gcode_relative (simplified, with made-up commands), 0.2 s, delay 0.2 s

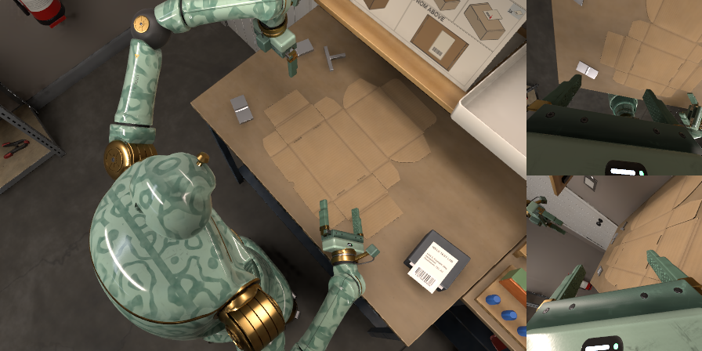R 418 -144 114, 62 78 -7, 55 -50 -66, 110. L 532 231 311, 0 0 -100, 0 -100 0, 110. Base. Camera 159 -331 1225, 14 34 -93, 77 -63 -12

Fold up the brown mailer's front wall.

T1 G91 G1 X-34.4 Y-5.3 Z-4.9 A7.3 B9.4 C3.1 S110.0
